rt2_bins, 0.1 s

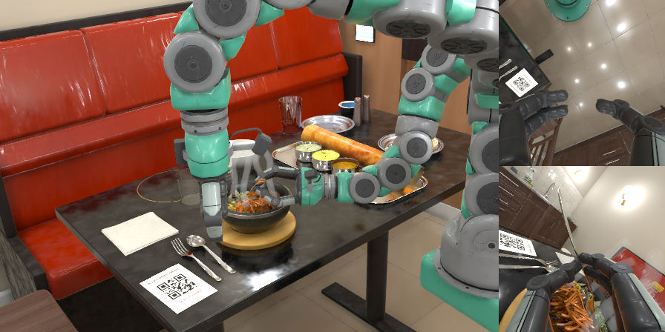R 527 406 148, 53 84 6, 59 -43 69, 0, tips 0 -7 145, 12 4 145, -12 9 147. L 135 706 331, 0 0 -100, -90 44 0, 36, tips 0 27 129, 12 -26 131, -12 -26 130. Camera -463 977 711, 80 -44 -41, -51 -86 -7

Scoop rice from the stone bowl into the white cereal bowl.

0 124 129 124 122 116 128 255 128 128 128 128 128 128 128 128 128 128 128 128 128 128 128 183 128 128 128 128 128 128 128 128 128
